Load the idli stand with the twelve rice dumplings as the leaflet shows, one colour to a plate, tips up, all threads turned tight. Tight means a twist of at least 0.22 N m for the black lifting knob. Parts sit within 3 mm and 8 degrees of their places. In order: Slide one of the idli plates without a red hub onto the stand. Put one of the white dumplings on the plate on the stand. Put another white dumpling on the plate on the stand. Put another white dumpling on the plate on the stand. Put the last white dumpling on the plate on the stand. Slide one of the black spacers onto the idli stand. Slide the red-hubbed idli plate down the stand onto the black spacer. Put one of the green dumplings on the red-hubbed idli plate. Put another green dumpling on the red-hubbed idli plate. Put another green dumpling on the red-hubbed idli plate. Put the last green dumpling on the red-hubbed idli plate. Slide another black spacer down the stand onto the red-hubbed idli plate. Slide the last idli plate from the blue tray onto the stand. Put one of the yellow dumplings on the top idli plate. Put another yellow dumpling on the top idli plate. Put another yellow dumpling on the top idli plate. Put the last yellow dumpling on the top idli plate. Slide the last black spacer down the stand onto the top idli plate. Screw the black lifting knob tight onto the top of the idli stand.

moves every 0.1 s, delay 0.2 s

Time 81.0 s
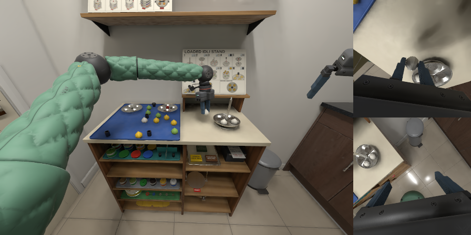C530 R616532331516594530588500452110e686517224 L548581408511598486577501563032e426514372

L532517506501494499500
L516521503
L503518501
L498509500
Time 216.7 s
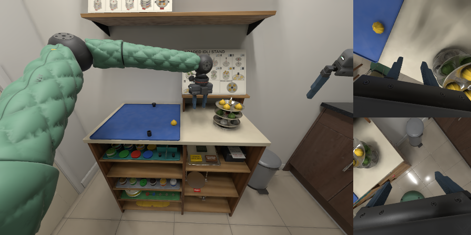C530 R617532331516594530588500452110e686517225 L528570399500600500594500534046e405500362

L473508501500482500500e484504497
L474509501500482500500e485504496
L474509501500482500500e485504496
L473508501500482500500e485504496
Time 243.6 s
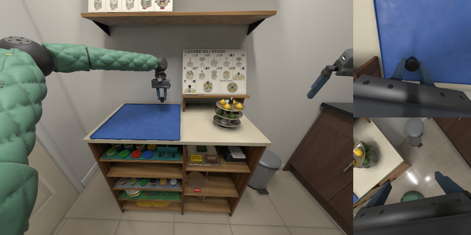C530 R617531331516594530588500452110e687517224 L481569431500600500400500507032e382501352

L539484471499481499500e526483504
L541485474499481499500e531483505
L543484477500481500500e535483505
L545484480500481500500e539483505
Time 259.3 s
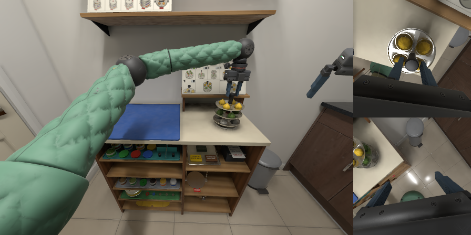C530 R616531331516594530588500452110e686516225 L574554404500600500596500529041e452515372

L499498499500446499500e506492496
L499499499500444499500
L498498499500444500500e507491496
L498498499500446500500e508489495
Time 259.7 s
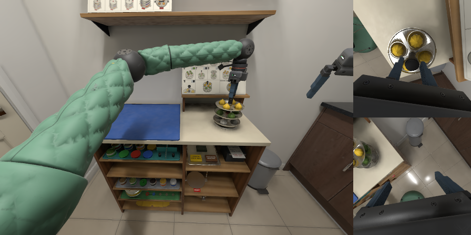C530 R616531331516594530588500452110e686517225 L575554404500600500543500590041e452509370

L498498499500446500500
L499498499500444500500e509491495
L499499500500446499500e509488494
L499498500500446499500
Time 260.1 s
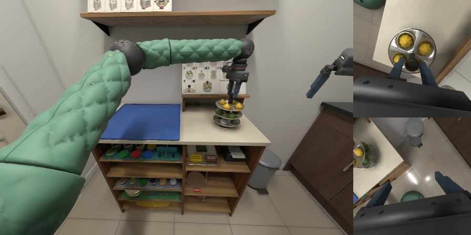C530 R616532331516594530588500452110e686516225 L574554404500600500461500592041e453503367

L498498499500444500500e510490494
L499498499500444500500e511487492
L499498499500445499500
L498498499500446499500e511489493
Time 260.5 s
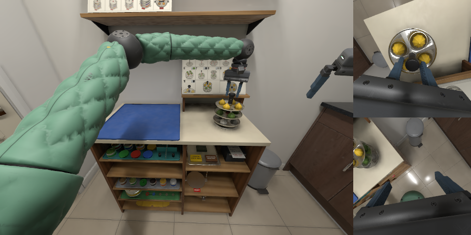C530 R616532331516594530588500452110e686517225 L575554404500600500406500533041e454495364

L498499499500444500500
L499498499500445500500e514486490
L499498499500445500500
L499497499500445499500e514486489
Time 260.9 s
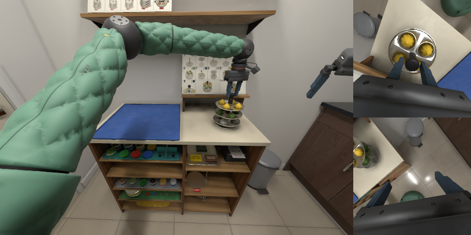C530 R616532331516594530588500452110e686517225 L575555404500600500417500444041e456488359

L498498499500446499500
L498498499500449500500e516488489
L499499500500468500500
L499498500501489500500
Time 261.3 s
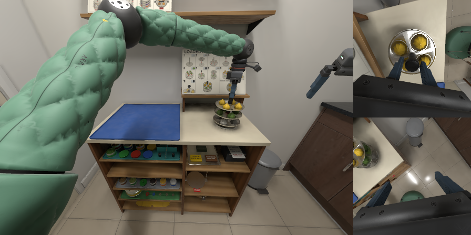C530 R616532331516594530588500452110e686517225 L574554404500600500475500403041e459479353

hold
L498499499500500500460
hold
hold
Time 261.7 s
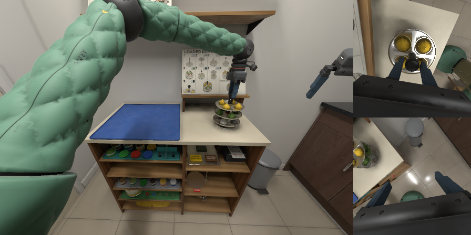C530 R616532332516594530588500452110e686517225 L574554404500600500494500400041e459478352

L499498499
L499498499500502500500
L499500499500508500500
L499501499500517500500
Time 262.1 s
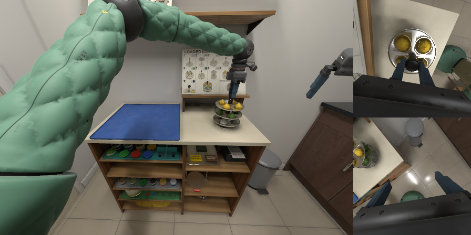C530 R616532331516594530588500452110e686517225 L574554404500600500494500400032e459478352

L499501499500533500500e502519513
L499501499500547500500
L499501499500553500500e500526517
L499501499500554499500
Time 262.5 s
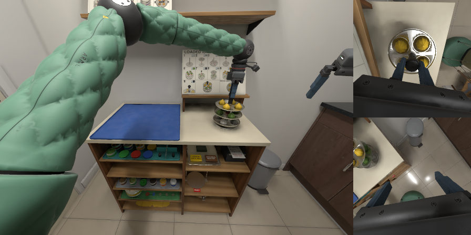C530 R616532332516594530588500452110e686517225 L574554404500600500458500409031e457483356

L499501499499554500500e501527516
L499501499499554500500e503524514
L499501499500555500500
L499501499500555500500e504525513
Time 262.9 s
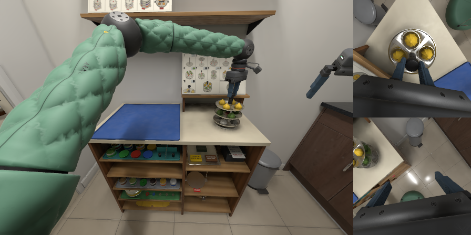C530 R616532331516594530588500452110e686517225 L574554404500600500406500467031e454491361

L499501499500555500500
L499501499500554500500e506523511
L499501499500554500500
L500501499500554500500e507521509
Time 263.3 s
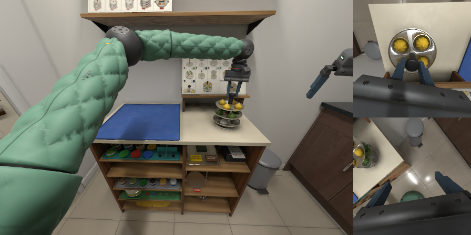C530 R616532331516594530588500452110e686517225 L574554404500600500412500547031e453499366

L499501499500555500500
L499501499500555500500e507520508
L499501499500554500500
L500501499500554500500e508519507
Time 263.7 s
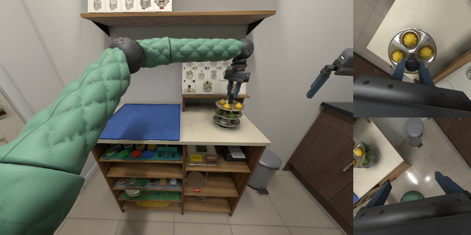C530 R616532331516594530588500452110e686517225 L574554404500600500473500596031e452506369

L500501499500554500500
L500501499500556500500e507518506
L499501499500555500500
L499501499500555500500e506517505
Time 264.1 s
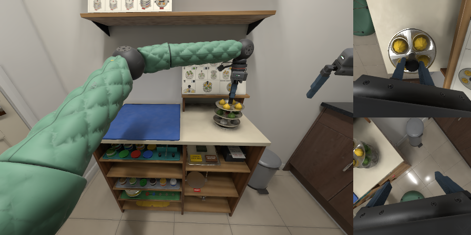C530 R616532331516594530588500452110e686517225 L575555404500600500560500580031e453512371

L499501499500554499500
L499501499500555499500e508516505
L499500499500555500500
L500500499500554500500e509516504
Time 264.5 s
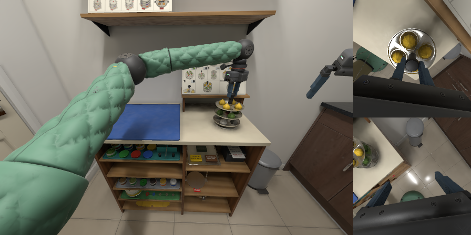C530 R616532331516594530588500452110e686517225 L574555404500600500598500521031e453517373

L500500499500554500500e507514503
L499500499500551500500
L499500499500531500500
L499500499500511500500
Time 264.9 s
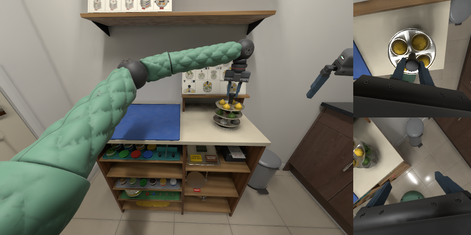C530 R616532331516594530588500452110e686517225 L575555404500600500583500444031e453521374

hold
hold
L499499499
L499498499500500500510
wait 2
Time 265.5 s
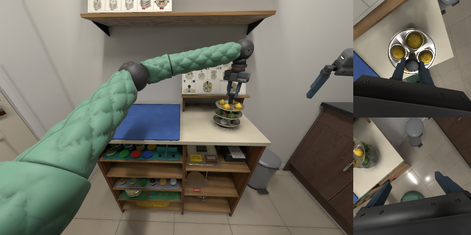C530 R616532331516594530588500452110e686517225 L574555404500600500571500430031e453522374

hold
L499498499500497500500
L499498499500477499500e507497499
L499498499500456499500
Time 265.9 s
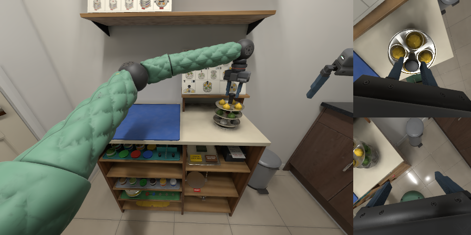C530 R616532331516594530588500452110e686517225 L575555404500600500576500435041e453522374

L498498499500447500500e505493497
L498499499500444500500
L499498499500444500500e506492497
L499498500500445500500
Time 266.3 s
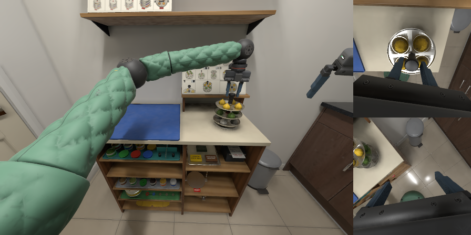C530 R616531331516594530588500452110e686517225 L575554404500600500600500509041e453517373

L499498499500445500500e507493497
L498499499500444500500e506492496
L498497499500445500500
L499498499500445500500e507492496
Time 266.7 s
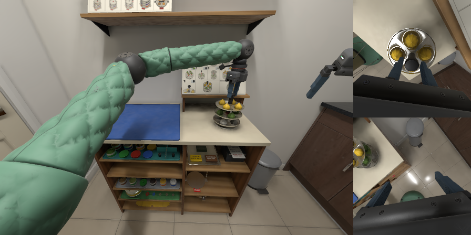C530 R616532331516594530588500452110e686517225 L575554404500600500568500573041e452512371

L499499499500445500500
L499498499500446499500e507491496
L499499499500445499500e507489495
L499497499500446500500
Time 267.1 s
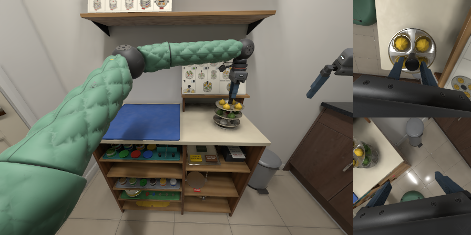C530 R616532331516594530588500452110e686517225 L575555404500600500491500600041e452507369

L498498499500445500500e509489494
L498499499500445500500
L499498499500445500500e509489493
L499498500500446500500
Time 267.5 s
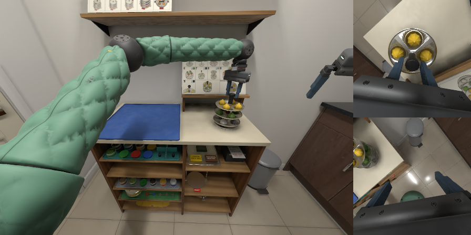C530 R616532331516594530588500452110e686517225 L575554404500600500420500560041e453500366

L499497499500446499500e510488493
L498498499500445499500
L498498499500445500500e512487491
L499499499500445500500
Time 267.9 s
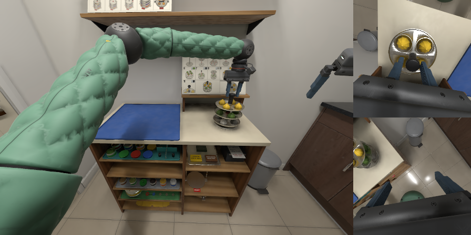C530 R616532331516594530588500452110e686517225 L575554404500600500402500482041e454493362

L499498499500445500500e514487490
L498498499500444500500
L498498499500444500500e515486488
L499499499500448499500
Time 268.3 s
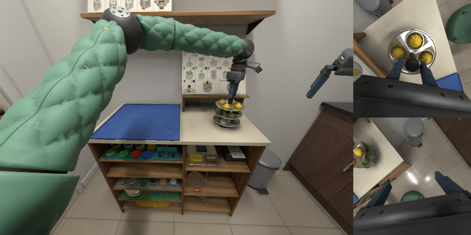C530 R616532331516594530588500452110e686517225 L574554404500600500446499416041e457484357

L499498499501468500500
hold
L499498500500499500500
L498498500500500499460
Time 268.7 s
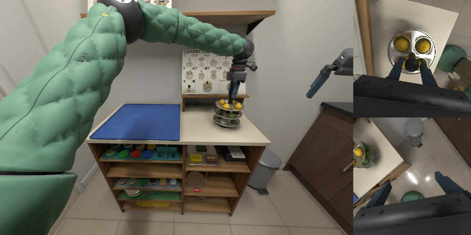C530 R616532332516594530588500452110e686516225 L575554404500600500494500400041e459479353

L498498499500500500460
L499498499500500500460
L499498499500500500466
L499499499500502500500
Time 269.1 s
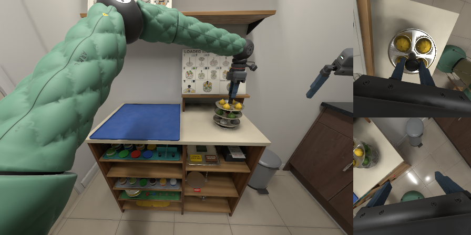C530 R616532331516594530588500452110e686516225 L574554404500600500494500400032e459479353

L499500499500508500500e507508504
L499501499500517500500
L499502499500533500500e502519513
L499502499500547499500e500523516
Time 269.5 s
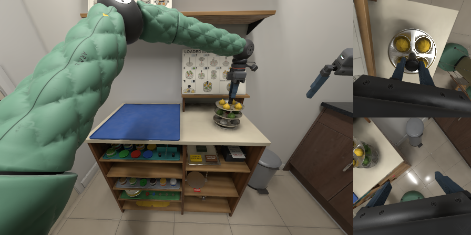C530 R616532332516594530588500452110e686517225 L574554404500600500481500402032e459480354

L499502499500552499500
L499502499500554500500e500527517
L500502499500554500500
L500502499500554500500e502525514
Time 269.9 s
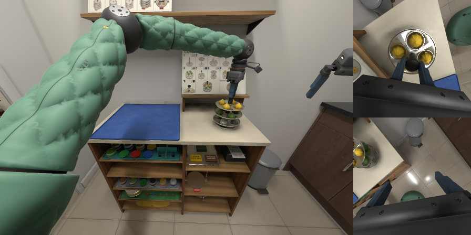C530 R616532332516594530588500452110e686517225 L574554404500600500419500441032e456488359

L499502499499555500500
L499502499499554500500e504525513
L499502499499555500500
L500501499500554500500e505522510
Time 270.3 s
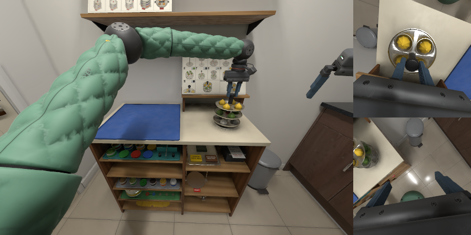C530 R616532332516594530588500452110e686517225 L574555404500600500402500518032e454496364

L500501499500555500500
L500501499500554500500e506521509
L499501499500555500500
L499501499500554500500e506520508
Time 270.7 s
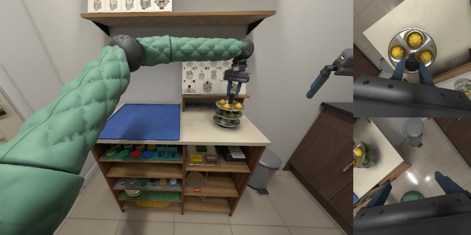C530 R616532331516594530588500452110e686517225 L575555404500600500445500584032e453503368

L500501499500555500500
L500501499500554500500e507519506
L500501499500554500500
L500501499500555500500e507518506
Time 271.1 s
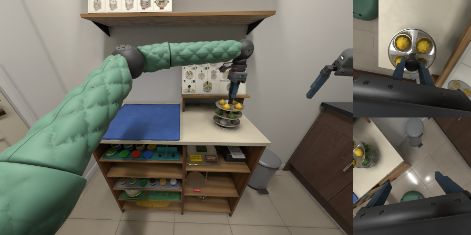C530 R616532331516594530588500452110e686517225 L574555404500600500523500597032e453509370

L500501499500554500500
L499501499500555499500e505516505
L499501499500555499500
L500501499500555500500e507516504
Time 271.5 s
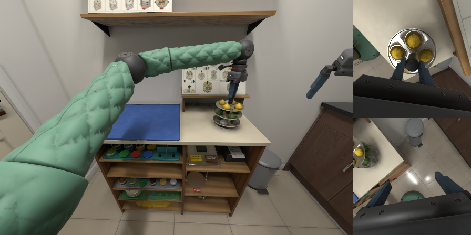C530 R616532331516594530588500452110e686517225 L574555404500600500591500542032e452514372

L500501499500555500500
L500501499500556500500e508516504
L499501499500555500500
L499501499500550500500e507513503
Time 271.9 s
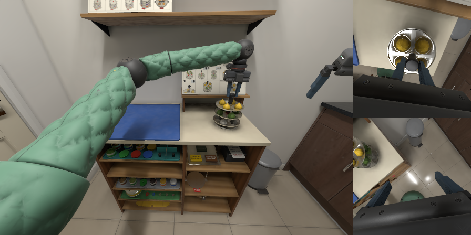C530 R616532331516594530588500452110e686517225 L575555404500600500596500471032e453519374

L499501499500532500500
L499501499500512500500
hold
hold
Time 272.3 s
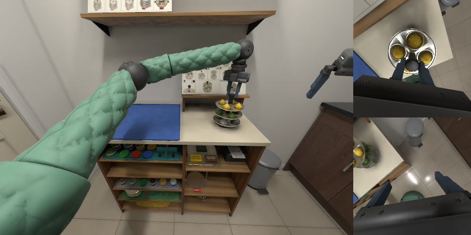C530 R616532331516594530588500452110e686517225 L574555404500600500572500430032e453522374

L499500499
L499499499500500500510
L499498499500500500509
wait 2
L499498499500497500500
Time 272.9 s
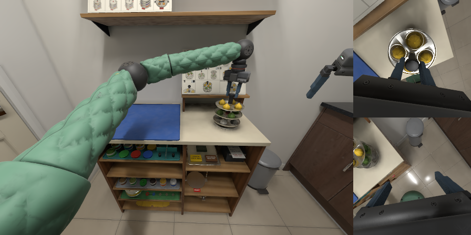C530 R616532331516594530588500452110e686517225 L575555404500600500572500430041e453522374

L499498499500478500500
L499499499500457500500e506496498
L499499499500447500500
L498498499500447500500e505493497
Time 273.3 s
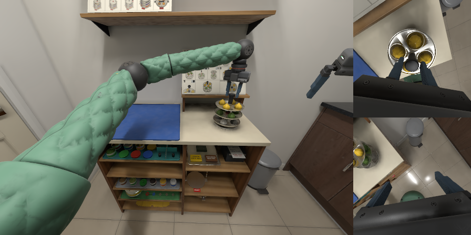C530 R616532331516594530588500452110e686517225 L575555404500600500586500449041e453520374

L498499499500446500500
L498498499500446500500e506493497
L499498499500446499500
L499498499500446500500e506493497
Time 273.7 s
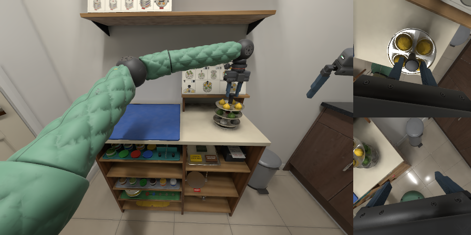C530 R616531331516594530588500452110e686517225 L574555404500600500596500527041e453515372

L499498499500446500500e507490496
L499498499500446500500
L498499499500446500500e507492496
L499498500500447500500
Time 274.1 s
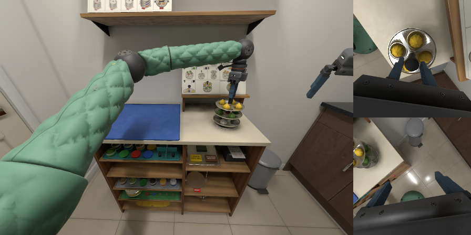C530 R616532331516594530588500452110e686517225 L575555404500600500547500588041e452511371

L499497499500447500500e508491495
L499499499500445500500
L499498499500445500500e509490495
L499499499500447499500e508488494
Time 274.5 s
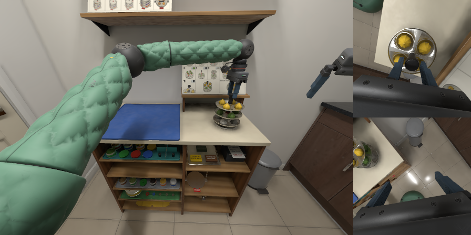C530 R616531331516594530588500452110e686516225 L575554404500600500467500594041e453504368

L498498499500447499500
L498498499500447500500e509490494
L499498500500446500500
L499498499500447500500e511489493
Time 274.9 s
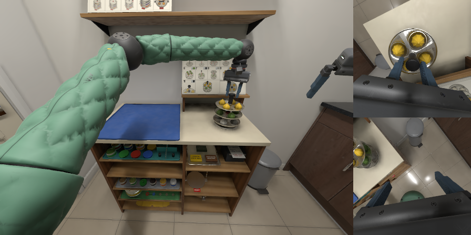C530 R616532331516594530588500452110e686516225 L574555404500600500409500541041e453497365

L498498499500446500500
L498498499500446500500e512487491
L499498499500446499500
L499498499500446500500e514487490
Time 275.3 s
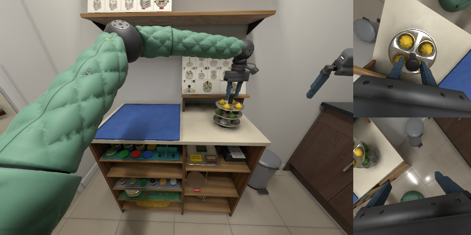C530 R616532331516594530588500452110e686517225 L574555404500600500407500462041e455490361

L498499500500447500500
L499498499500450500500e515487489
L499498499500469500500
hold
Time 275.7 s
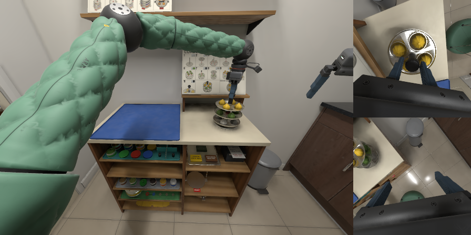C530 R616532331516594530588500452110e686517225 L574555404500600500464500407041e458482355

hold
L498499500500500500460
L498499499
hold
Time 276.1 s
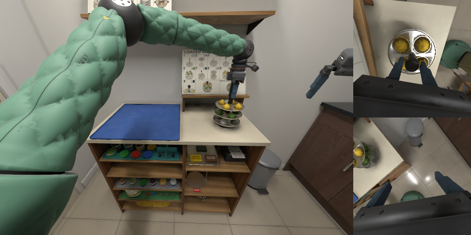C530 R616532332516594530588500452110e686517225 L575555404500600500481500402041e459481354

hold
L499499499500501499500
L499500499500508499500
L499502499500517500500
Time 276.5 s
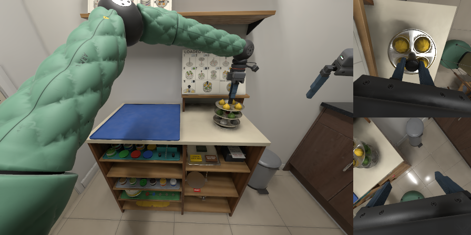C530 R616532331516594530588500452110e686517225 L574555404500600500481500402031e458481354

L499502499500532500500e503519512
L499502499500546500500
L499502500500552500500e501525515
L499502500500555500500
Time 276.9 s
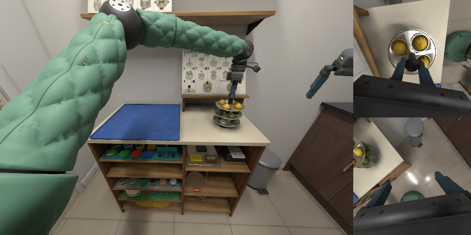C530 R616532332516594530588500452110e686517225 L575555404500600500440500420031e456486358

L499502500500553500500e501525514
L499502500500554499500
L499502500500554500500e502524512
L499502500500554500500
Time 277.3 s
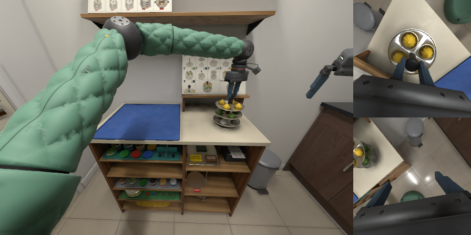C530 R616532332516594530588500452110e686517225 L574555404500600500403500477031e454494363

L500502500500553500500e505524511
L500502500500555500500e505521509
L500502500500554500500
L500502500500553500500e505520508
